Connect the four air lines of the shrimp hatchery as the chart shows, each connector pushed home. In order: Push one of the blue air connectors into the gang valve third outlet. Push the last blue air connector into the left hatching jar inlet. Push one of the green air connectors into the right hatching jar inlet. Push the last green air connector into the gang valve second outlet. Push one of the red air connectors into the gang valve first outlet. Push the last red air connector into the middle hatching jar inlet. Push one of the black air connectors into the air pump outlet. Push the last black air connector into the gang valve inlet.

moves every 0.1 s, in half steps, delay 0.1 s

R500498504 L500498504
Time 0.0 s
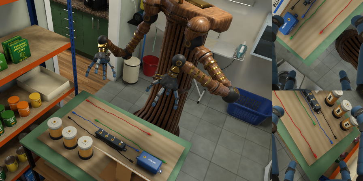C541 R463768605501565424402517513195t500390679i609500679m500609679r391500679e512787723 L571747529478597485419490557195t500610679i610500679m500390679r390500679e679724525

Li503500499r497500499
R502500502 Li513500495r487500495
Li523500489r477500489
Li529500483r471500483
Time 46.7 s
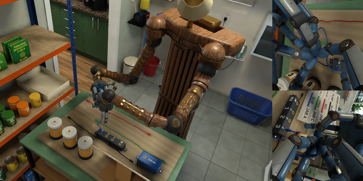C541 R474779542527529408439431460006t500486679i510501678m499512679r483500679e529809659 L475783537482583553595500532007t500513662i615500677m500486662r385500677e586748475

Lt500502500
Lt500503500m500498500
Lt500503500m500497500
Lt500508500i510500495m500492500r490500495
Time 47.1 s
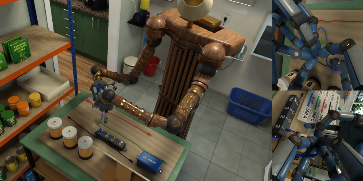C541 R473779542527529408439431460006t500486679i509501678m499512679r483500679e529809659 L475783537482583553595500532012t500515662i615500677m500484662r385500677e586748475

Lt500511501i516500491m500491501r484500491
Lt500510501i522500488m500495501r478500488
Rt499527482i466498473m500464472r538500471 Lt500507501i516500490m500498501r484500490
Lt500500501i508500494r488500491
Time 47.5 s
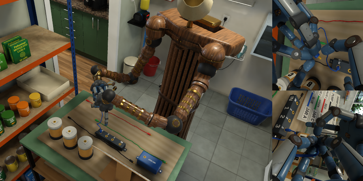C541 R473779542527529408439431460006t500486679i510501678m499512679r483500679e529809659 L475783537482583553595500532031t500527663i634499668m500477663r361500664e586749475

L504498500t500497500i509501492r494500495
Li513501490r494500495
L504498498i514501488
L504496496i513502488r496500496
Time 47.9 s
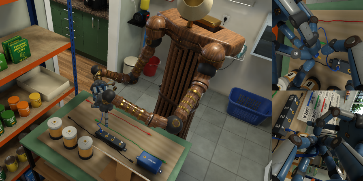C541 R473779542527529408439431461006t500486679i510501678m499512679r483500679e530809659 L475783537482583553595500532028t500524663i639499663m500477663r357500660e586749474

L507492487i511502490
Rt499527482m499464473r538499471 L515482473i511502490
L532458459i510501490
L551440455i500500499
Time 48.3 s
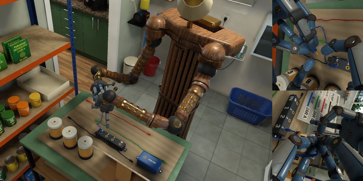C541 R473779542527529408439431460006t500486679i510501678m499512679r483500679e530809659 L478779531482583553595500532028t500524663i650501654m500477663r354500658e589747472

L577442474i497499503e554492465
Rt499527482r539499470 L597456494i498499502e566504467
R504498500t499527482 L606474503e573520473
Rt499527482 L600490506i500500499e570526481
